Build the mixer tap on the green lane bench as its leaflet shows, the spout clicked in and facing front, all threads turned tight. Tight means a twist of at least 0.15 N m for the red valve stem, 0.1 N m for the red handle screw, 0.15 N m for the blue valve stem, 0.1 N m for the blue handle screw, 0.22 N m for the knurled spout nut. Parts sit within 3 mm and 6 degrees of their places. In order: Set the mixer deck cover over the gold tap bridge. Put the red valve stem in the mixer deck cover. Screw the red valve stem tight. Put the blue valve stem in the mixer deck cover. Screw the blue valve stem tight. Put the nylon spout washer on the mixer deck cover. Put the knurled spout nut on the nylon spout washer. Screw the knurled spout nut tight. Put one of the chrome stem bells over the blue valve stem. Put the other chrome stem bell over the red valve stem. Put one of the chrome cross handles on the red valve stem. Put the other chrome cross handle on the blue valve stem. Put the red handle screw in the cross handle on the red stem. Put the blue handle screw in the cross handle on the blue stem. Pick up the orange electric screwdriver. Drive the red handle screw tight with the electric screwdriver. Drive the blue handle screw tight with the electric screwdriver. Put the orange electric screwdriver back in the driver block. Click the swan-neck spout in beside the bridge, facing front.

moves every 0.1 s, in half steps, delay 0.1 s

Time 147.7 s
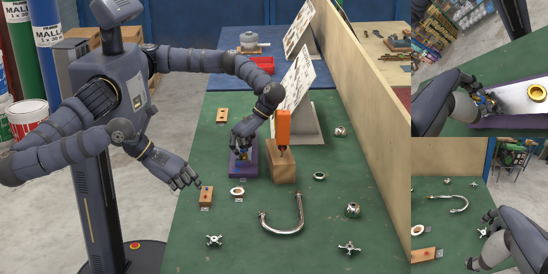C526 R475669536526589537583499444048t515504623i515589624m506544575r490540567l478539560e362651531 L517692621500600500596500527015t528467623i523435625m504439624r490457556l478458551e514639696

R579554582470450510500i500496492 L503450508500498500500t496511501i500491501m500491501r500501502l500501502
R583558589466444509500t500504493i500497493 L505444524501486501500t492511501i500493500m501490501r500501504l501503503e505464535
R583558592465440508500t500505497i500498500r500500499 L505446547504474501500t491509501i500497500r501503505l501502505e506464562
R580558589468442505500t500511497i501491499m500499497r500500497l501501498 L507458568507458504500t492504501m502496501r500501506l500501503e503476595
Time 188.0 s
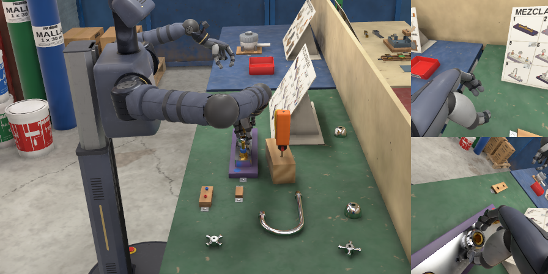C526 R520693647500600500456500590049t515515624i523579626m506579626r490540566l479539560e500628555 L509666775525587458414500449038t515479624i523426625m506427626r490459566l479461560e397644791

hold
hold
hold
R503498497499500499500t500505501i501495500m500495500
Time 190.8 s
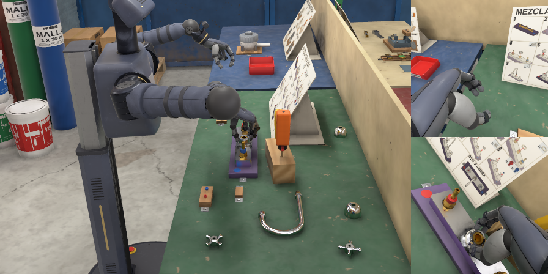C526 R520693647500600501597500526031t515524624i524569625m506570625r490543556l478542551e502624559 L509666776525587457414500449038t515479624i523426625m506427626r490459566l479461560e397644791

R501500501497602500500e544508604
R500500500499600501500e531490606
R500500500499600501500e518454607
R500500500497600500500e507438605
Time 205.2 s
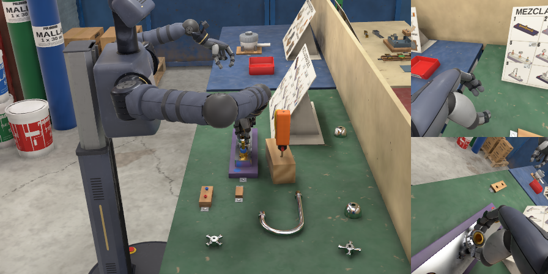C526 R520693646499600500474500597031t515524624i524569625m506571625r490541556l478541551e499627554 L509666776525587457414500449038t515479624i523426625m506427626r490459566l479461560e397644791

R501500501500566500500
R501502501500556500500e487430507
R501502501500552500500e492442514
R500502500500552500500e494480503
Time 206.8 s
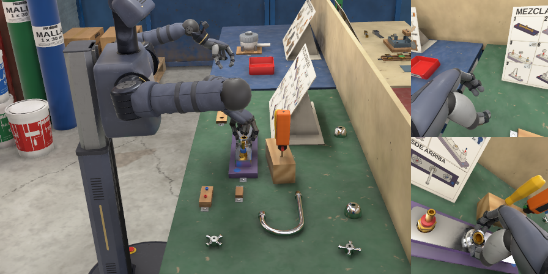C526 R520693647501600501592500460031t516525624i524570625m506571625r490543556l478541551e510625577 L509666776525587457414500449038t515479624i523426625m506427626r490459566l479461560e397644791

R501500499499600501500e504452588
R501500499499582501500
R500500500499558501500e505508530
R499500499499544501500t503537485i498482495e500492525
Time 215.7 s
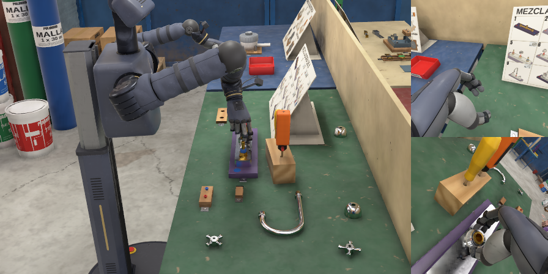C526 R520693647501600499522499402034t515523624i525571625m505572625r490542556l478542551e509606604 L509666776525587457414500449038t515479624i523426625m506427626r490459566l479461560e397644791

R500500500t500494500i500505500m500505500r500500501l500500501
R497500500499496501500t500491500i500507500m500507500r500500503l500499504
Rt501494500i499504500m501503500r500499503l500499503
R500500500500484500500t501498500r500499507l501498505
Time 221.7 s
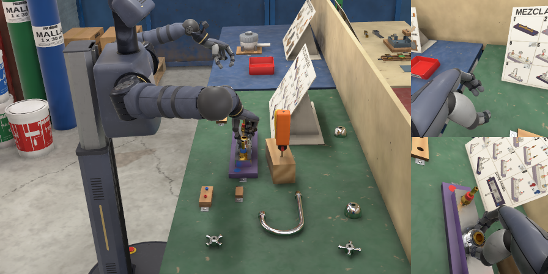C526 R519693646500600500575500566031t515524624i523569625m507571625r490543556l478542551e497622552 L509666776525587457414500449038t515479624i523426625m506427626r490459566l479461560e397644791

R501500499500598500500
R501500499499580499500e541506579
R500500500497564500500
R501500499499558501500
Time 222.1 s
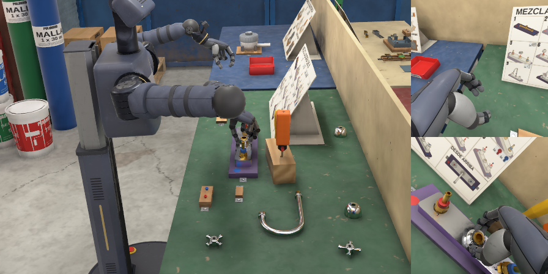C526 R520694647501600501600499506031t514524624i524569625m507571625r490543556l478542551e506625567 L509666776525587457414500449038t515479624i523426625m506427626r490459566l479461560e397644791

R501500499499556501500
R501500499499554501500t508538484e516496558
R500500497499554501500e512474556
R500500497500554500500t512539484m498479492e506456559
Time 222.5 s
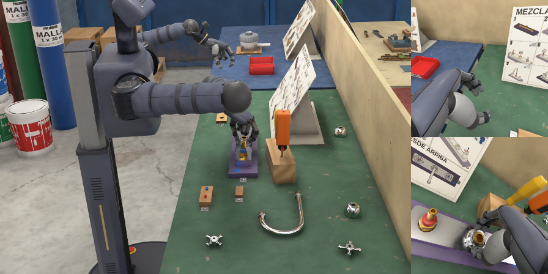C526 R520694647500600500594500465031t510525624i524569625m507572625r490543556l478542551e511627579 L509666776525587457414500449038t515479624i523426625m506427626r490459566l479461560e397644791

R500500497500548500500e504460551
R499500496499530501500
Rt515538484
hold
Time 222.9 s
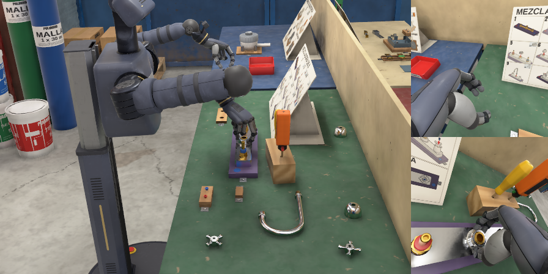C526 R520694647501600500579499438030t509525623i525568625m505571625r490543556l478542551e512620588 L509666776525587457414500449038t515479624i523426625m506427626r490459566l479461560e397644791

Rt516538483i496483494m500479491
R499500496500502500500t511526492i497489497m500486495
Rt502506499i499497499m500497499
Rt499499500i500501500m500501500
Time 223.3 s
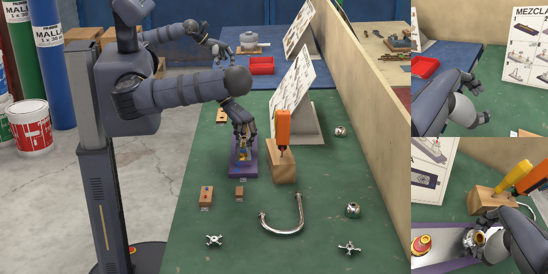C526 R520694647501600500578499438030t509525623i525568625m505571625r490543556l478542551e512620588 L509666776525587457414500449038t515479624i523426625m506427626r490459566l479461560e397644791

Rt500498500i500502500m500502500
Rt500497500i500503500m500504500
Rt501495500i500505500m500505500r500499501l500500501
Rt504490500i499509500m501507500r500498504l500499504
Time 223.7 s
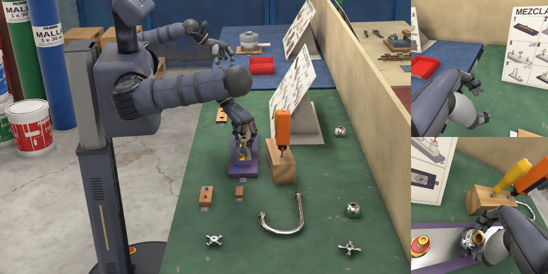C526 R520694647500600500578499437036t509522624i526572625m505574625r490543556l478542551e512620588 L509666776525587457414500449038t515479624i523426625m506427626r490459566l479461560e397644791

Rt505494500i499506500m501503500l500499503
Ri499503500r500499507l501498505
Rt503501501i499500500r500499505l500499503
R500496500r500500504l500500503
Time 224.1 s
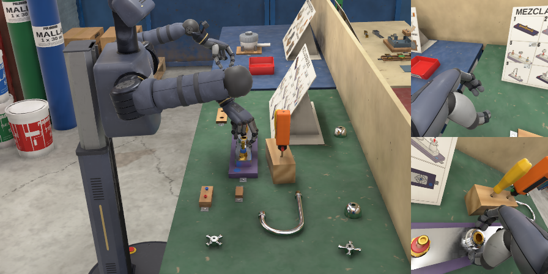C526 R520694647500600500578500437050t513514624i525579625m506579625r490541560l478540555e512620588 L509666776525587457414500449038t515479624i523426625m506427626r490459566l479461560e397644791

R501486499r500500502l500500502
R504472493t501494500i500506500m500506500r500500502e493474487
R512454479503500497500t500489500i500511500m500511500l501500501e480440475
R519440460504502496500l501500501e471434449
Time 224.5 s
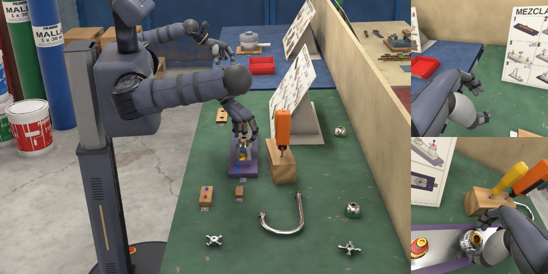C526 R520691646500600500578500437051t515514625i524580625m506580625r490541565l478540558e511617587 L509666776525587457414500449038t515479624i523426625m506427626r490459566l479461560e397644791

R522438432508504494500i500505500e461456411
R520448405510504493500e450478379
R511466382513504490500e433498359
R500484371514504488500e413516348
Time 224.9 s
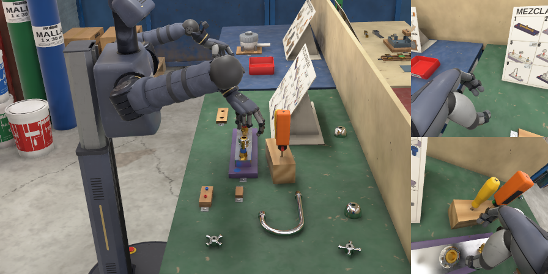C526 R525678633505600505576500435070t515504625i524589625m506589625r490540566l479540559e503607570 L509666776525587457414500449038t515479624i523426625m506427626r490459566l479461560e397644791

R491494366514504488500e392544347
R488498363513506487500
R485502360513506487500
R491502363513506487500
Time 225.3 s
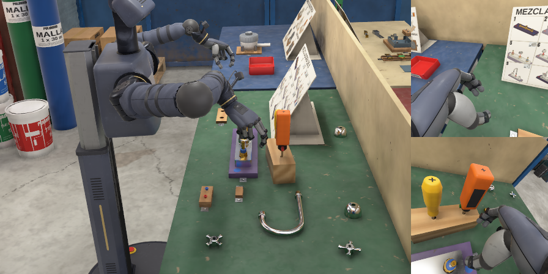C526 R524676605514598515574500433070t515504625i524589625m506590625r490540566l479540559e479615537 L509666776525587457414500449038t515479624i523426625m506427626r490459566l479461560e397644791

R504500373514506488500
R525500385514508488500
R557502404513508487500
R585502424511506486500
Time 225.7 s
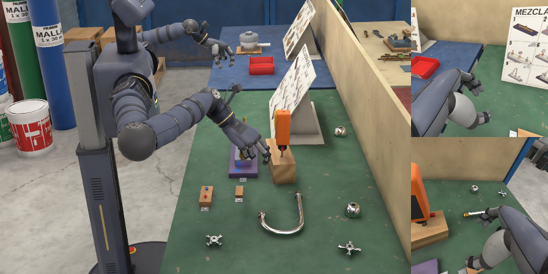C526 R525676578523594525571500430070t515504625i524589625m506590625r490540566l479540559e445633520 L509666775525587457414500449038t515479624i523426625m506427626r490459566l479461560e397644791

R609502439511506486500
R624502447514506486500
R628502452514506486500e561474515
R627502453513506484500e567472517
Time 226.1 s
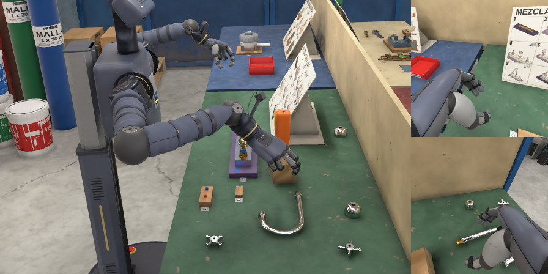C526 R547676563533589532569500427070t515504625i524589625m506590625r490540566l479540559e446633520 L509666776525587457414500449038t515479624i523426625m506427626r490459566l479461560e397644791

R621504453513506484500e567478520
R608516452513506487500e563486522
R593530451511506489500
R571544452507506490500
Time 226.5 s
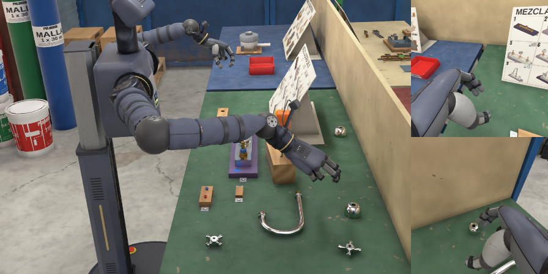C526 R572678552543582538566500425070t515504625i524589625m506590625r490540566l479540559e460628524 L509666776525587457414500449038t515479624i523426625m506427626r490459566l479461560e397644791

R549554455506504491500
R532554461
R519542474503502497500
R511526486
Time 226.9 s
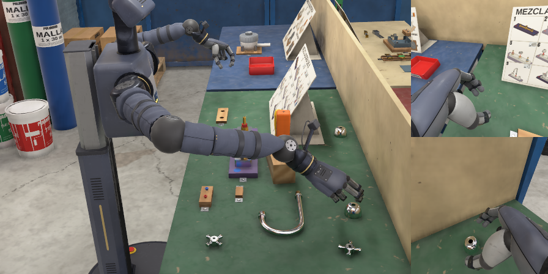C526 R584688542548578541565500424070t515504625i524589625m506590625r490540566l479540559e468631528 L509666776525587457414500449038t515479624i523426625m506427626r490459566l479461560e397644791

R504510496501502499500
hold
hold
hold
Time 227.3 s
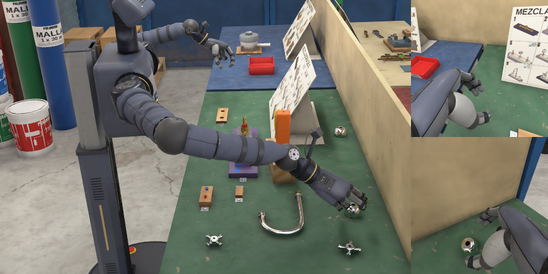C526 R585691540549577541564500423070t515504625i524589625m506590625r490540566l479540559e469632528 L509666776525587457414500449038t515479624i523426625m506427626r490459566l479461560e397644791

R503506503
R507512507
R511522511
R513530515
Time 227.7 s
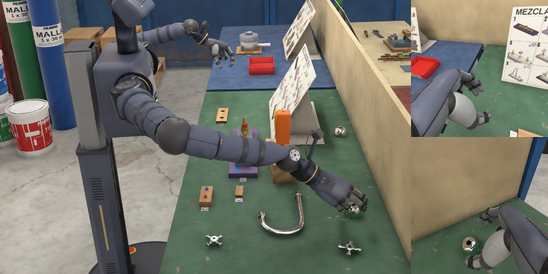C526 R586693541549577541564500423070t515504625i524589625m506590625r490540566l479540559e470632529 L509666776525587457414500449038t515479624i523426625m506427626r490459566l479461560e397644791

R514536517
R516538515e526510517
R512536514
R507528510
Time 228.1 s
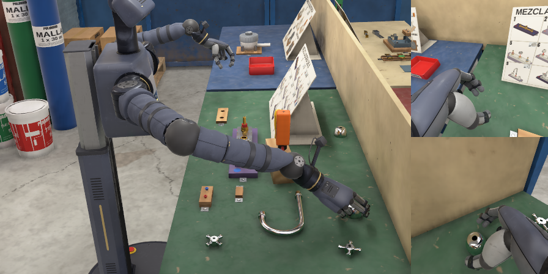C526 R589701545549577541564500423070t515504625i524589625m506590625r490540566l479540559e475635532 L509666776525587457414500449038t515479624i523426625m506427626r490459566l479461560e397644791

R503516506
R501508499
hold
hold
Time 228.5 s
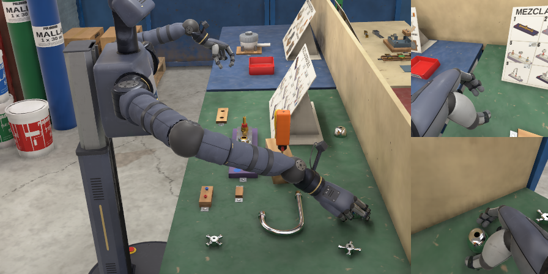C526 R590704545550577541564500423070t515504625i524589625m506589625r490540566l479540559e477637533 L509666776525587457414500449038t515479624i523426625m506427626r490459566l479461560e397644791

hold
Rt500507500i500491500m500492500
Rt500511500i500488500m500488500
Rt500511500i500488500m500488500
Rt500510500i500489500m500488500
Rt500509500i500495500m500495500
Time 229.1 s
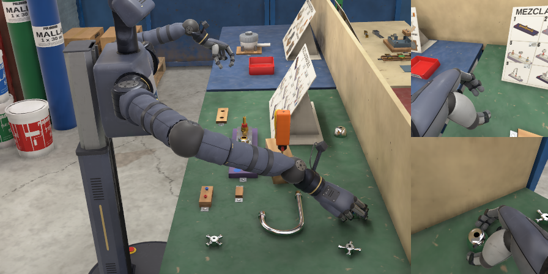C526 R590704545550577541564500423051t515513625i524578625m506579625r490540566l479540559e477637533 L509666776525587457414500449038t515479624i523426625m506427626r490459566l479461560e397644791

Rt500503500i500496500m500495500
Rt500502499m500498499
Rt501508498i499495499m500495498r500500498l500500499
Rt501515497i499493499m500492498r500500497l500500497
Rt501516497
R499496501t501517497i499491498m500490498r500500497
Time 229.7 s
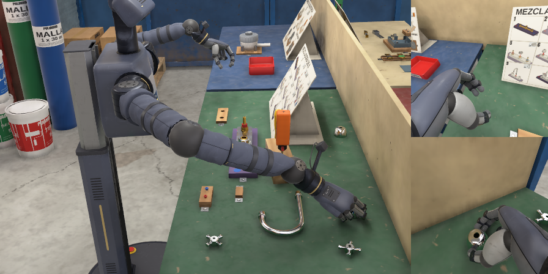C526 R590704545549577541564500423040t515518624i524572625m506574625r490540564l479540558e477637533 L509666776525587457414500449038t515479624i523426625m506427626r490459566l479461560e397644791

R500488500t500514498i499492499m500491498r500500497l501501498
R500476500t500511498i499494499m499492498l501501498
R500464500t500512498r500500497l500501498
R500462500l500500498
